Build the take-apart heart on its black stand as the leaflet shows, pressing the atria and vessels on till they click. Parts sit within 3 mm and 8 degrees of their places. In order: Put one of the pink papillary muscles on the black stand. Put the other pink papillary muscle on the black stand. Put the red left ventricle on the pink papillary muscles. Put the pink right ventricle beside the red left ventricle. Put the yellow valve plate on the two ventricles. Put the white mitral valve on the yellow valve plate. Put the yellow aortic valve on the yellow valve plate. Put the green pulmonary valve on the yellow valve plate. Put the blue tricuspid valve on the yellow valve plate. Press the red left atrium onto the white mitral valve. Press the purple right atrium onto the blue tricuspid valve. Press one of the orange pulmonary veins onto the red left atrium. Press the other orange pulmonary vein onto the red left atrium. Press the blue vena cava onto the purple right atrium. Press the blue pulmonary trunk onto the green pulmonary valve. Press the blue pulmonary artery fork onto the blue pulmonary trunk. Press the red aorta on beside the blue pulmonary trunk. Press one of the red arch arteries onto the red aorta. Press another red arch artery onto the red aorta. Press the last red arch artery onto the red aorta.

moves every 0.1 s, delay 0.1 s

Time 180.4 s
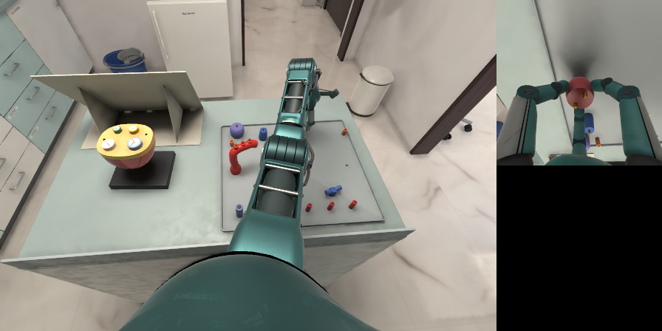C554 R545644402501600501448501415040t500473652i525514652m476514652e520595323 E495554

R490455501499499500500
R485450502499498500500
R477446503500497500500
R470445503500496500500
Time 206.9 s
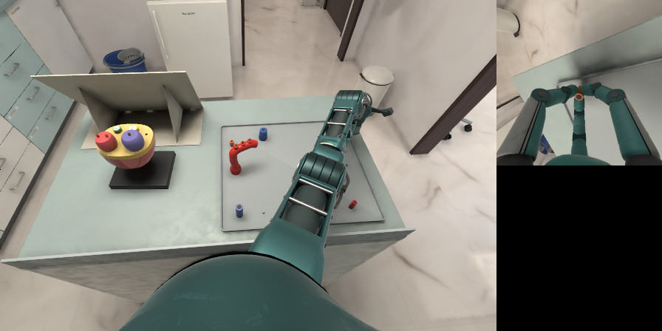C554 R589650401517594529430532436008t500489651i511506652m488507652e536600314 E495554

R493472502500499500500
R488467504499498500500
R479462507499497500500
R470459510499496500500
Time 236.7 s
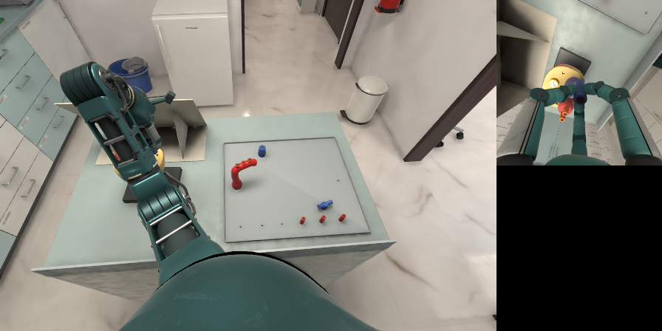C554 R432621356501600500494500400014t500486652i514508652m487508651e458611302 E495554

R485507501500496500500
R495511500t500519489i475484482m523487484
R500509500t500517491i478486485m521489487
Ri478486485m521489487
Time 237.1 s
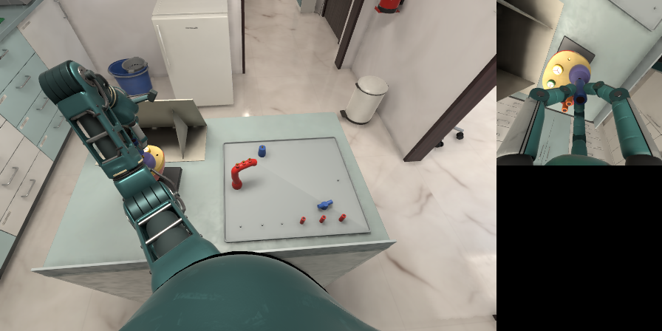C554 R425623356502600498501498400014t500486652i514508652m487508651e455609302 E495554

R501500500i477486485m521489487
Ri477486485m521489487
Ri477486485m521489487
R500501499i477485485m521489487
R500503499i477485485m521489487
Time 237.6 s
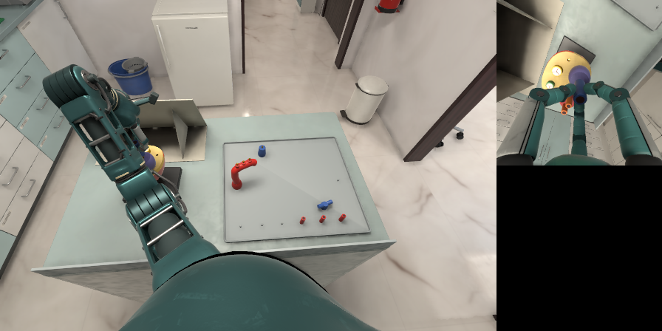C554 R425624356502600499501499400015t500486652i514508652m486508651e455610301 E495554

R500503499i477485485m521489487
Ri477485484m521489487
R500502500i477485484m521489487
R501503500i477485484m521489487
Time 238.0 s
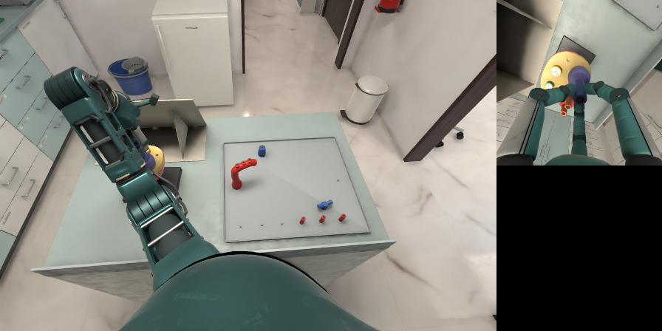C554 R425625356501600499501499400015t500486652i514508652m486508651e455611301 E495554

R501504500i477485484m521489487
R500503500i477485484m521489487
R500502500i477485484m521489487
Ri477485484m521489487
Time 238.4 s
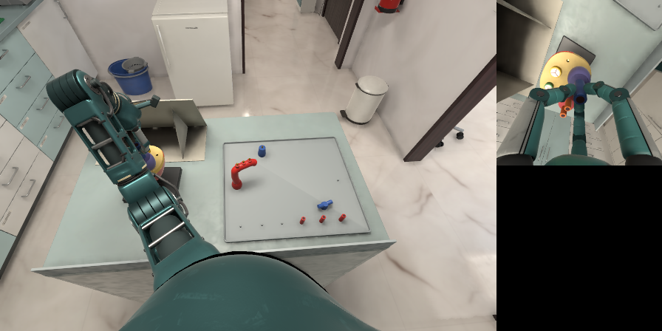C554 R425626356501600499501499400015t500486652i514508652m486508651e456611300 E495554

Ri477485484m521489487
Ri477485484m521489487
Ri477485484m521489487
R500502500i477485484m521489487
R500504500i477485484m521489487
R500505499i477485484m521489487
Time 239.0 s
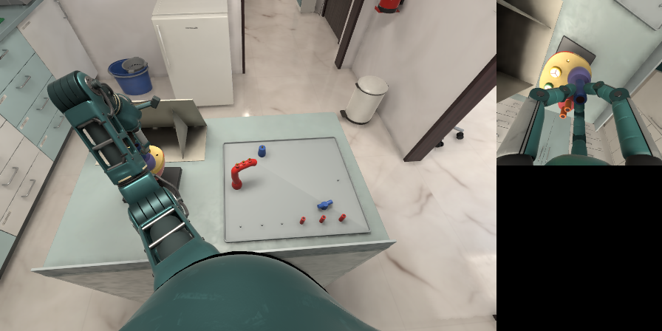C554 R425627356501600499501499400015t500486652i514508652m486508651e456612300 E495554

R500504499i477485484m521489487
Rt501519490i476484483m522488486
R501503500500500500500t501521488i473483480m525487483
Rt501524486i471481477m528485480
Rt501525485i470480475m529484478
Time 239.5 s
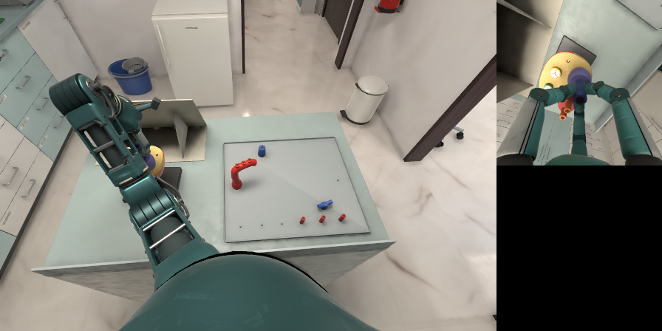C554 R425628356501600499501499400014t500486652i514508652m486508651e456612300 E495554

Rt501525485i470480476m529484479
R500502500t501525485i470480476m529484479
R500500500t501519489i476485483m523488485
Rt500507497i491494496m508496496
Rt500499500i501500500m499500500
Rt500499500
Rt500498500i501501500m499501500
Ri501501500m499501500
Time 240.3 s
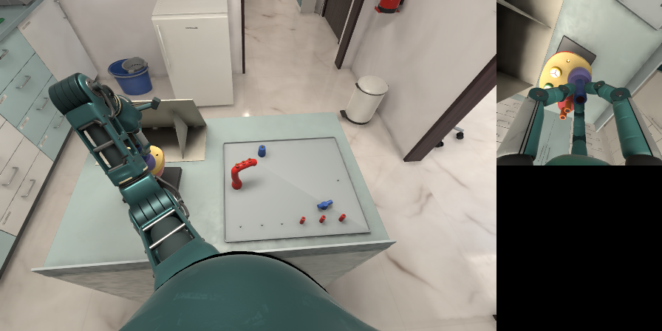C554 R425627356501600499501499400019t500483652i516509652m485509652e456612300 E495554

Rt500494500i504502500m496502500
Rt500494500i504503500m495503500
Ri503502500
Rm498501501
hold
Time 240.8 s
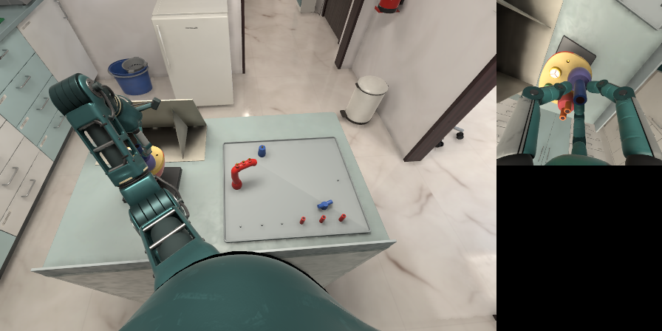C554 R425628356501600499501499400029t500477652i520512652m480511652e456612300 E495554

hold
R500492500
R501483500t500497500i502501500m498501500
R502474501t500496500i503502500m497502500
R506469505500501500500
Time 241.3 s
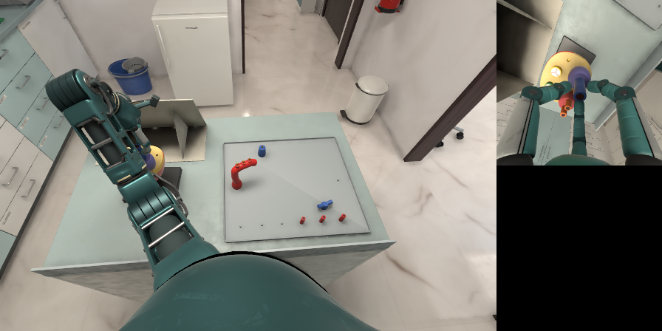C554 R425624356501600499501499400031t500476652i521512652m479512653e456611301 E495554

R517469516500503500500
R529474527500505500500
R542482535500507500500
R549489538500508500500
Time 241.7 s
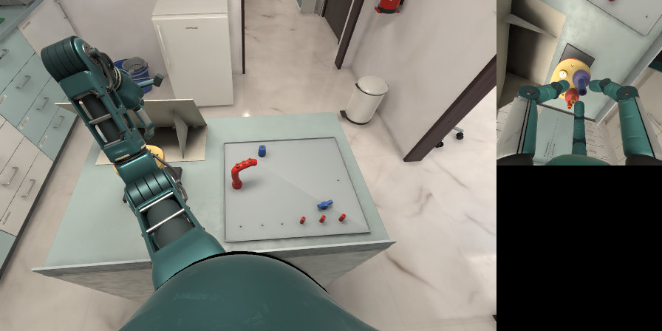C554 R432612362501600499497499400037t500473653i523513652m477513653e457602308 E495554

R554497537500508500500
R555502535501508500500
R556507531501508500500
R556511528501508500500
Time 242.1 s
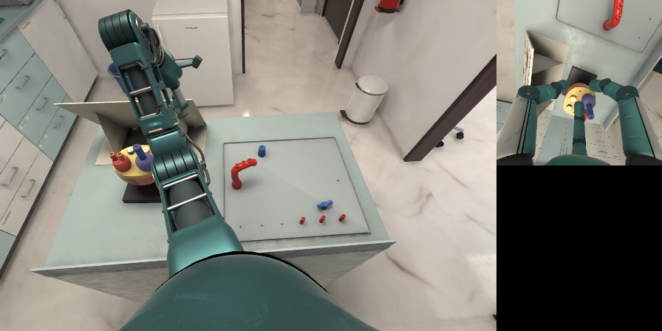C554 R453610377501600499485499401037t500473653i523513652m477513653e469598317 E495554

R557516525501508500500
R558521523500507500500
R557525520500507500500
R555529516501507500500
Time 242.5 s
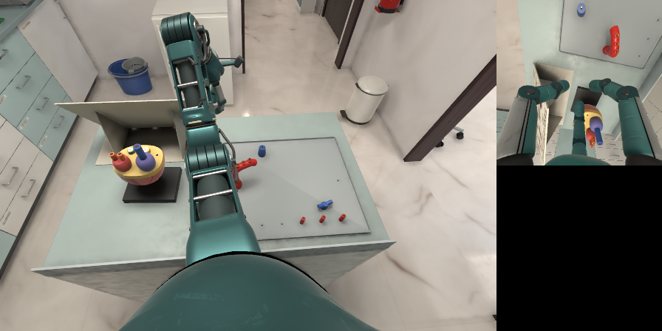C554 R477616389501600499474499403037t500473653i523514652m477513653e483599321 E495554

R552534513501507500500
R549540510501506500500
R544546508501505500500
R539550506501505500500
